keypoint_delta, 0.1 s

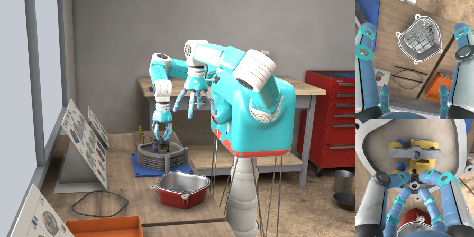R -52 514 1565, 0 100 -1, 85 -1 -53, 22, tips 0 -18 123, 18 0 123, 0 18 123, -17 0 123. L 71 329 1321, 1 100 0, 96 -1 -26, 126, tips 0 73 123, 73 0 123, 0 -73 123, -73 0 123. Base. Camera 1469, 1 26 96, 100 -3 0

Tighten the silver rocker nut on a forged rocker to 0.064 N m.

R501499498489500483510501519t500500500i500500500m500500500r500500500 L500500500 B500500500
